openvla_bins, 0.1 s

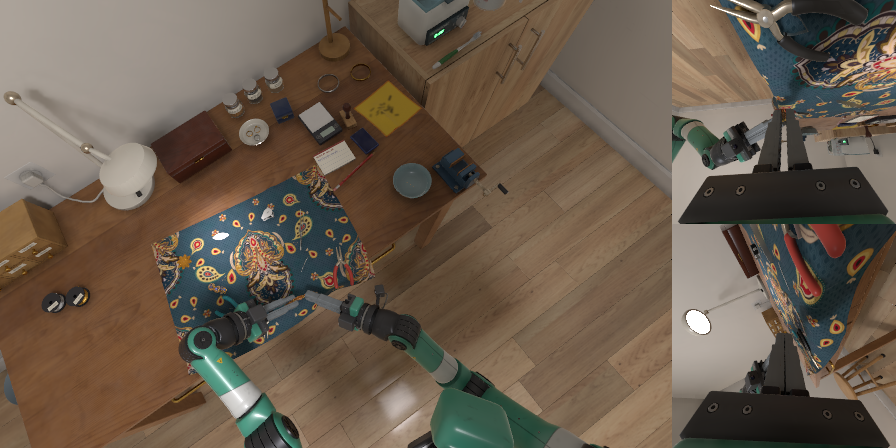R -63 180 895, -88 -25 40, 7 77 64, 0. L -110 194 889, 68 -20 70, -54 -78 31, 6. Base. Camera 1697, -10 -31 -95

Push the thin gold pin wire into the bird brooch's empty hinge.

128 128 128 128 128 128 38 128 128 128 128 128 128 11 128 128 128
